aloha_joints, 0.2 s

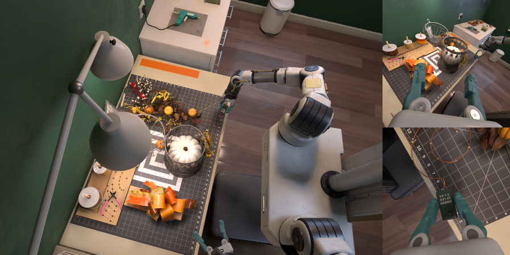R joints 115 111 57 93 91 -58 -90, 273 -412 48, 16 37 -92, 92 -38 0, 26. L joints 98 43 52 143 48 44 26, 330 189 362, 48 -80 -37, -86 -50 -3, 72. Torso joints 701. Camera 432 211 1217, 0 -39 -92, -99 -13 6
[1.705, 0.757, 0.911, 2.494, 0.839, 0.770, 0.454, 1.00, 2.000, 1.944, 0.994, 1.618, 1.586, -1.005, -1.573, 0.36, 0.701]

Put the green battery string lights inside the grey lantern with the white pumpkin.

[1.705, 0.757, 0.911, 2.494, 0.839, 0.770, 0.454, 1.00, 2.045, 1.845, 1.031, 1.772, 1.616, -1.048, -1.497, 0.00, 0.701]
